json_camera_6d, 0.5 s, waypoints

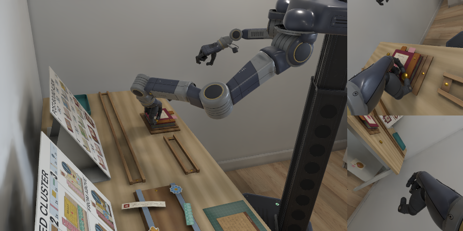R 162 -280 1709, -32 71 62, -92 -7 -40, 20, tips 16 23 106, 17 72 107, 6 44 74, -10 40 66, -21 39 59. L -78 32 1306, -4 90 44, -28 42 -87, 8, tips 20 -31 106, 20 -63 107, 7 -45 63, -10 -42 56, -22 -42 51. Base. Camera 639, 4 -90 -44
{"right": {"position": [0.162, -0.280, 1.709], "rotation": [0.238, 0.697, -0.676, -0.916, -0.071, -0.395], "gripper": 0.020, "thumb": [0.016, 0.023, 0.106], "index": [0.017, 0.072, 0.107], "middle": [0.006, 0.044, 0.074], "ring": [-0.010, 0.040, 0.066], "little": [-0.021, 0.039, 0.059]}, "left": {"position": [-0.078, 0.032, 1.306], "rotation": [0.960, 0.158, -0.230, -0.276, 0.417, -0.866], "gripper": 0.008, "thumb": [0.020, -0.031, 0.106], "index": [0.020, -0.063, 0.107], "middle": [0.007, -0.045, 0.063], "ring": [-0.010, -0.042, 0.056], "little": [-0.022, -0.042, 0.051]}, "base": [0.000, 0.000, 0.000]}

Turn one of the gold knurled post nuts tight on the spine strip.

{"right": {"position": [0.161, -0.280, 1.709], "rotation": [0.238, 0.698, -0.675, -0.916, -0.069, -0.395], "gripper": 0.019, "thumb": [0.016, 0.023, 0.106], "index": [0.016, 0.072, 0.107], "middle": [0.006, 0.044, 0.074], "ring": [-0.010, 0.040, 0.066], "little": [-0.021, 0.039, 0.060]}, "left": {"position": [-0.078, 0.031, 1.306], "rotation": [0.960, 0.158, -0.231, -0.277, 0.416, -0.866], "gripper": 0.000, "thumb": [0.018, -0.045, 0.099], "index": [0.020, -0.050, 0.099], "middle": [0.007, -0.044, 0.063], "ring": [-0.011, -0.042, 0.057], "little": [-0.022, -0.042, 0.050]}, "base": [0.000, 0.000, 0.000]}
